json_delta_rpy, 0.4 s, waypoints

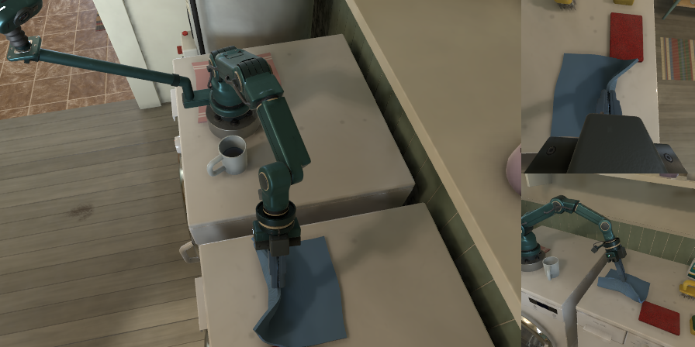R 492 19 84, 46 -7 -88, -6 -100 5, 3. Camera 699 -34 810, -53 8 -84, 19 98 -3

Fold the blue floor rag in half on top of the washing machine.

{"arm": {"position": {"x": 7.0, "y": 90.5, "z": -10.0}, "rotation": {"roll": -10.4, "pitch": -5.3, "yaw": 2.8}, "grip": 0.00}}
